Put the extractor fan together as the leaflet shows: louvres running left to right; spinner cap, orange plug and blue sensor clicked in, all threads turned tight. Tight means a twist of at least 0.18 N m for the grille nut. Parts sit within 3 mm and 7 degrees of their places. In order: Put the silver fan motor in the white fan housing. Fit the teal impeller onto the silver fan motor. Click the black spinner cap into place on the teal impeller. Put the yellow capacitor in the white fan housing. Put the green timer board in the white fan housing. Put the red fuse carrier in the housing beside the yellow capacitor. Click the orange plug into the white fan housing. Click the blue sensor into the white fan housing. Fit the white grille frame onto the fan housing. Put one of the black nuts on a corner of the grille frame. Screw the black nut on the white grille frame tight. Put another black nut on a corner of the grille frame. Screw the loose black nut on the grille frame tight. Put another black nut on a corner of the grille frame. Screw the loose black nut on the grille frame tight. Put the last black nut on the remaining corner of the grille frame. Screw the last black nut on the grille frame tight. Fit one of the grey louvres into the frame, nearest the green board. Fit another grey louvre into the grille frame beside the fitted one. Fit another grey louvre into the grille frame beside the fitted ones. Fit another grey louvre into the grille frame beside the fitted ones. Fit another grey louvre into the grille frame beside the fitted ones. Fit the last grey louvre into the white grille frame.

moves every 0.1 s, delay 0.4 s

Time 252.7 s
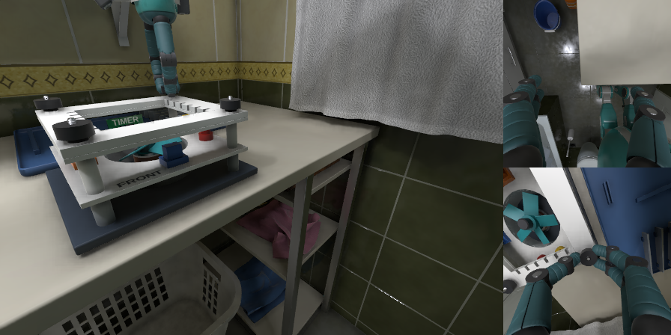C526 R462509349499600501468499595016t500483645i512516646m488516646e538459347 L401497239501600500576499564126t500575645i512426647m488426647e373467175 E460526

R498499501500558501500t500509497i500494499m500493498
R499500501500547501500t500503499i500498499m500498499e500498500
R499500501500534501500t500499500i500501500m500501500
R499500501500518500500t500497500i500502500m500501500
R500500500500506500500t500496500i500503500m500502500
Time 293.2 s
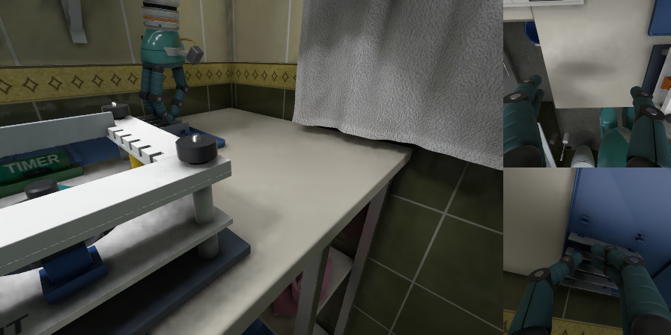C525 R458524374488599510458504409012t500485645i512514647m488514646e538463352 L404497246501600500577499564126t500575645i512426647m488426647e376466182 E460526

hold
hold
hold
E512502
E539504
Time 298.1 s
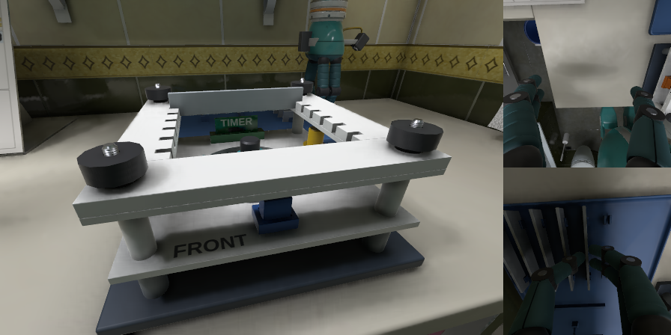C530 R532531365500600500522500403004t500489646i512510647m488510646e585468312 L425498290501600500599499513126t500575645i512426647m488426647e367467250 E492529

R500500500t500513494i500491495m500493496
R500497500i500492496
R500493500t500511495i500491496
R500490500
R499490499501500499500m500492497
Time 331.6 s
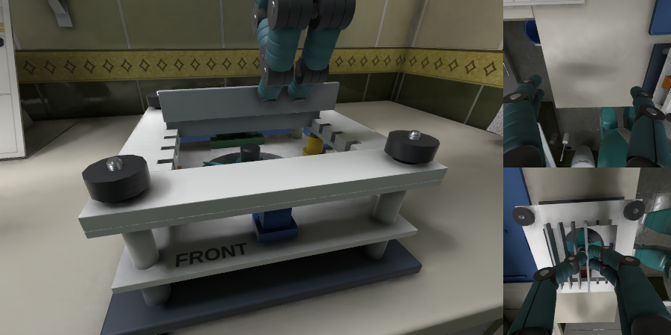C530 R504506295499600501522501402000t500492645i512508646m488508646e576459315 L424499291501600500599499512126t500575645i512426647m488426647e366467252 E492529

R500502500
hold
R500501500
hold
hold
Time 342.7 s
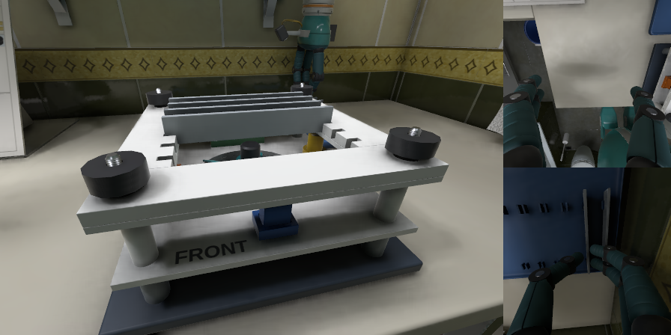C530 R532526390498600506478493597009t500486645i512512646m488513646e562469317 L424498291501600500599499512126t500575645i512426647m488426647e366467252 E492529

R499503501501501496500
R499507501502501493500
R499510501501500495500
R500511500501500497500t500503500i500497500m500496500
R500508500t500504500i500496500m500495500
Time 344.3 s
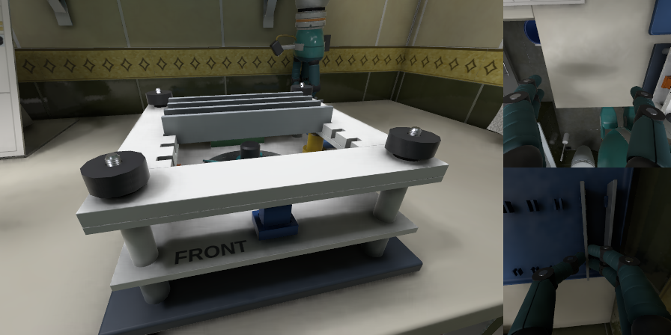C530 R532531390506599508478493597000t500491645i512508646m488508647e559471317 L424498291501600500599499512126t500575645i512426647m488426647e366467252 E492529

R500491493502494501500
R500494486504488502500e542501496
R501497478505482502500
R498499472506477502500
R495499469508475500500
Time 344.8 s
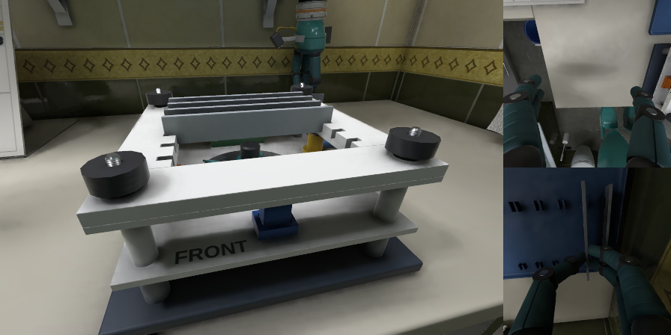C530 R531527390505599509477492597000t500491645i512508646m488507646e560469317 L424498291501600500599499512126t500575645i512426647m488426647e366467252 E492529

R491498466509472497500
R487497463509470493500
R485495463509471489500
R484493464509473487500
R484491466507473486500e502489500
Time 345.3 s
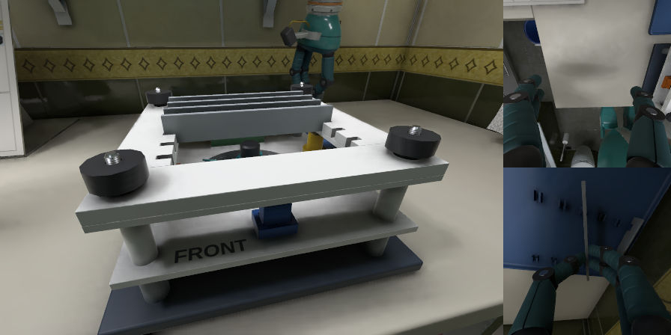C530 R530525376498597523442480579000t500491645i512508646m488507646e584471312 L424498291501600500599499512126t500575645i512426647m488426647e366467252 E492529

R486490466505473486500e497487502
R489486466502472486500
R492484466499471486500
R494481468496471488500
R495479469493471489500
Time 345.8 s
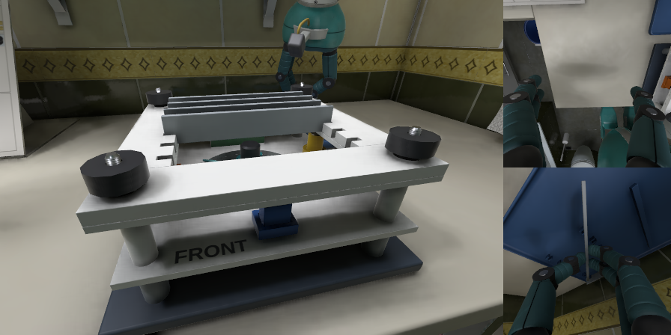C530 R522521357503592539407489534000t500491645i512508646m488507646e591468309 L424498291501600500599499512126t500575645i512426647m488426647e366467252 E492529

R494477470492470489500
R493478470491470490500
R491478470489470491500
R490481470489470492500e491483502
R487485469490470493500e490486503
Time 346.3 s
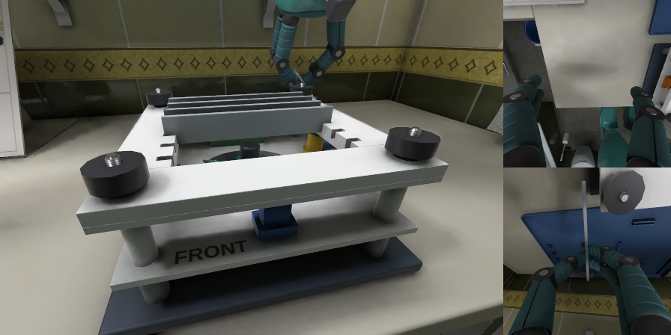C530 R518511339503593537403511480000t500491645i512508646m488507646e591460310 L424498291501600500599499512126t500575645i512426647m488426647e366467252 E492529

R485490467491470495500e486493504
R484495467491470496500
R484499467492471497500
R483501467493472498500
R482501466494473499500
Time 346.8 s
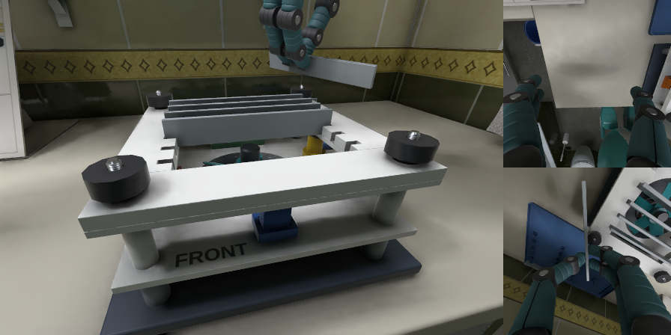C530 R512502322501598521432516428000t500491645i512508646m488507646e587452311 L424498291501600500599499512126t500575645i512426647m488426647e366467252 E492529

R482502466494473500500
R483503468494473501500
R484503469494474501500
R486502473495478502500
R490501480497484502500
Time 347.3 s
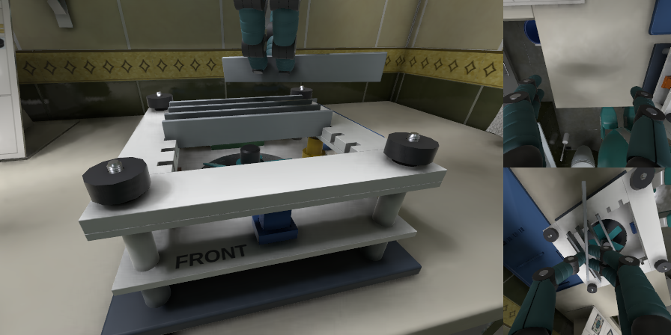C530 R503502303498600508480508402000t500491645i512508646m488507646e578453314 L424499291501600500599499512126t500575645i512426647m488426647e366467252 E492529

R494502489498490501500
R497503496
R500504499
R500504500
hold
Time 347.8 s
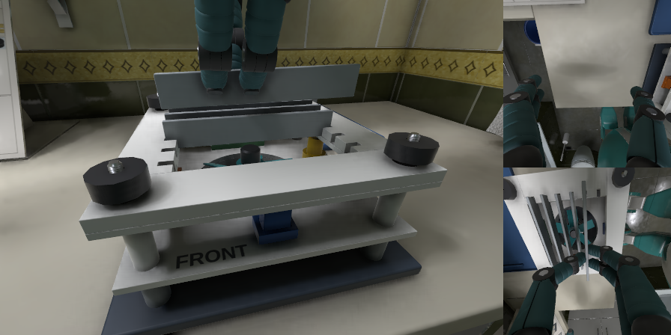C530 R496503289494600499520500402000t500491645i512508646m488507646e569457316 L424499291501600500599499512126t500575645i512426647m488426647e366467252 E492529

R500501500
hold
hold
R501506499501499501500
R502512498502498503500
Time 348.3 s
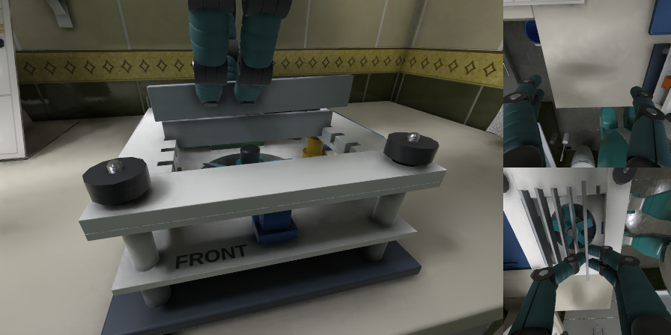C530 R495505288494600498521499402000t500491645i512508646m488507646e568458316 L424499291501600500599499512126t500575645i512426647m488426647e366467252 E492529

R502511498502498502500
R501508499
R499506500
R500505500
R500503500
hold
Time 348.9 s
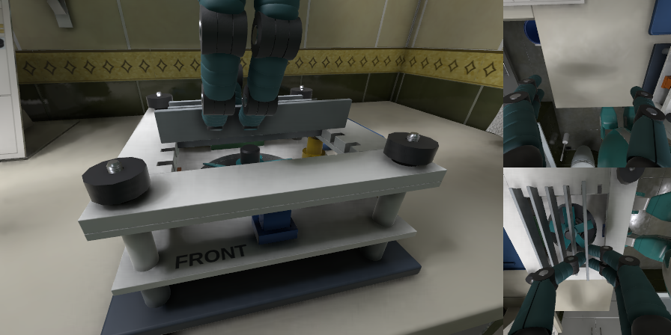C530 R496508288491600500523502403000t500491645i512508646m488507646e569461316 L424499291501600500599499512126t500575645i512426647m488426647e366467252 E492529

hold
R500500500t500506497i500494497m500494497
R500501500t500502499i500498499m500498499
Rt500499500i500501500m500501500
Rt500498500i500502500m500502500
Rt500498500i500502500m500502500
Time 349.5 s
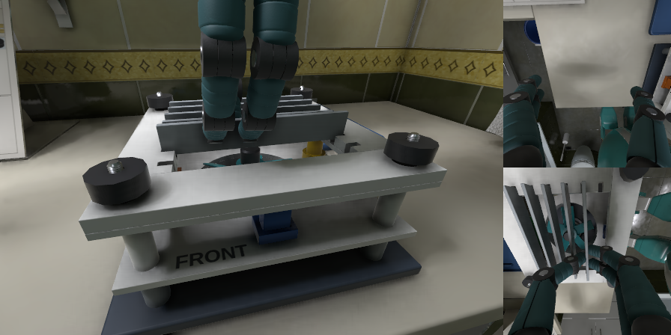C530 R496510288491600500523502403000t500491645i512508646m488507646e569462316 L424499291501600500599499512126t500575645i512426647m488426647e366467252 E492529

hold
hold
Ri500501500m500502500
Rt500499500i500501500
Ri500501500
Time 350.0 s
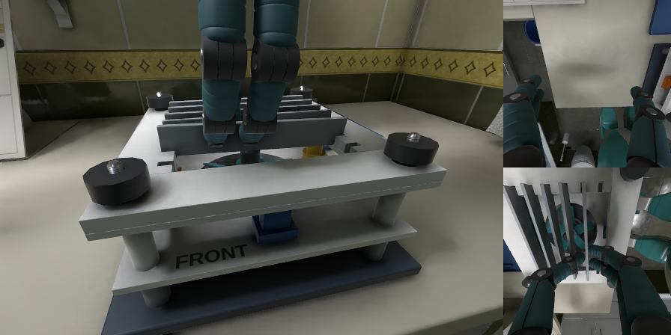C530 R496511288491600500523502403004t500488645i512510646m488510646e569462316 L424499291501600500599499512126t500575645i512426647m488426647e366467252 E492529

R500500499i500501500
hold
hold
hold
R500493500
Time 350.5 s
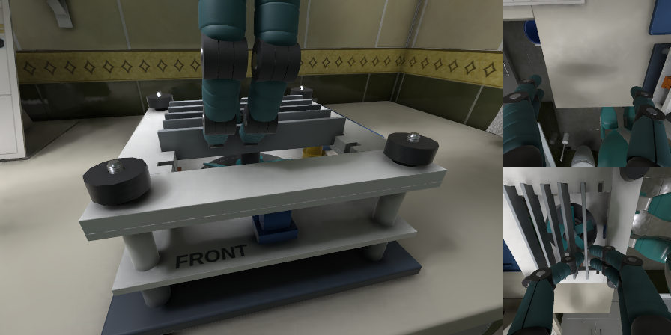C530 R496511288491600500523502403007t500487645i512511646m488511646e569462316 L424499291501600500599499512126t500575645i512426647m488426647e366467252 E492529

R501487502500501500500t500498500i500502500m500502500
R503486511501508500500e506485499
R505489521502518500500m500502500e511486498
R508493533503528501500
R511496543504535502500i500501500
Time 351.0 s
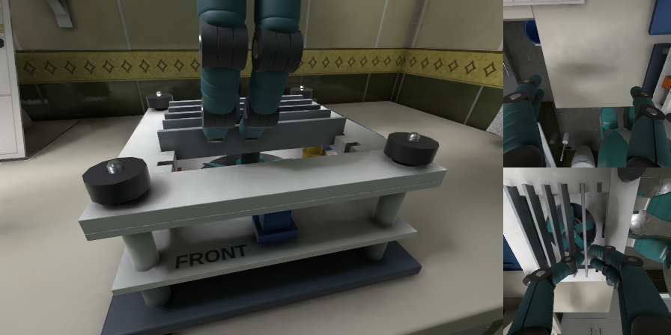C530 R496509287491600500523502403007t500487645i512512646m488512646e569462316 L424499291501600500599499512126t500575645i512426647m488426647e366467252 E492529

R512500548504538502500
R512502549504539503500
R513505548505540505500
R513509546506539507500
R513517543507538508500
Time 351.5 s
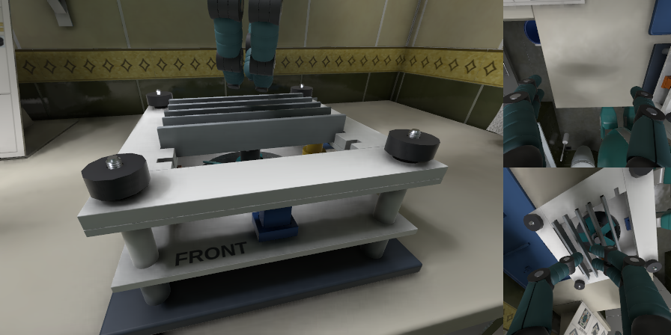C530 R500504304492599509477507403011t500485645i512514646m488514647e576456315 L424498291501600500599499512126t500575645i512426647m488426647e366467252 E492529

R514523541508538509500
R515526538507538511500
R516527539506539512500e515516494
R515524541503538512500
R515520544500538513500
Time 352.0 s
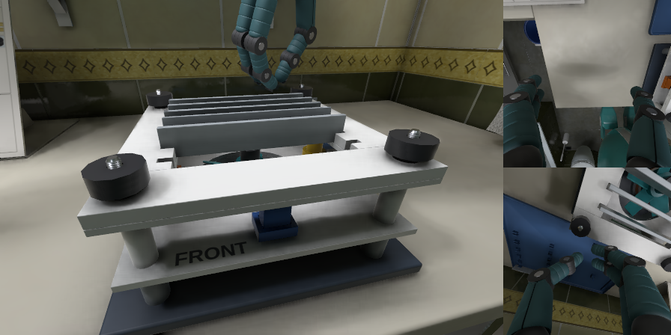C530 R507510330492597524417507444012t500485645i512514646m488514647e585459312 L424498291501600500599499512126t500575645i512426647m488426647e366467252 E492529

R515515547498538515500
R516511549497537515500
R516507550496537515500
R516505550495537516500
R514503551495537515500
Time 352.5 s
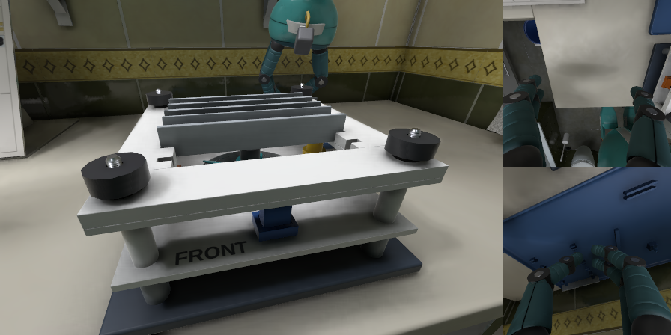C530 R515522353492594534402487514012t500485645i512514646m488514647e591468310 L424498291501600500599499512126t500575645i512426647m488426647e366467252 E492529

R511501550496537513500e476502509
R505499545497533510500e470498510
R501499537498528507500e467497510
R499498526499520504500
R499499517500513502500
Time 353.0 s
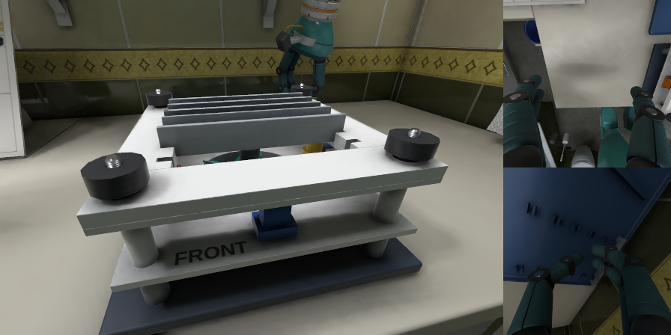C530 R524526380489594531442468575012t500485645i512514646m488514647e587474311 L424498291501600500599499512126t500575645i512426647m488426647e366467252 E492529

R499500508
R499502503501502500500
R499503500
hold
R500501500
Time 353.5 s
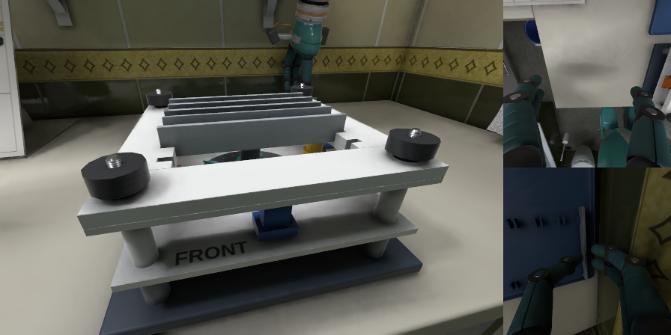C530 R526526396493595532479468592012t500485645i512514646m488514647e572473315 L424498291501600500599499512126t500575645i512426647m488426647e366467252 E492529

R500501500
hold
hold
hold
R500505500
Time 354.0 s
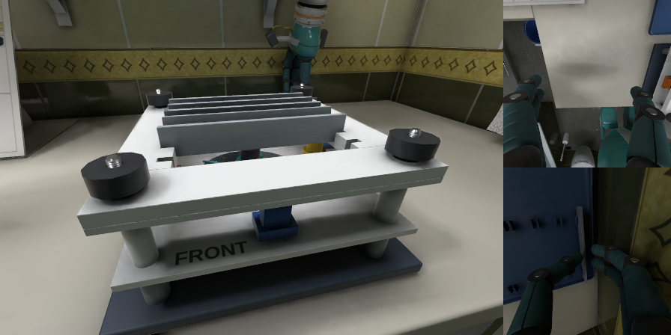C530 R525527396493594532480467592012t500485645i512514646m488514647e571474315 L424498291501600500599499512126t500575645i512426647m488426647e366467252 E492529

R499511501
R499512501499500500500
R500510500
hold
R500502500
hold
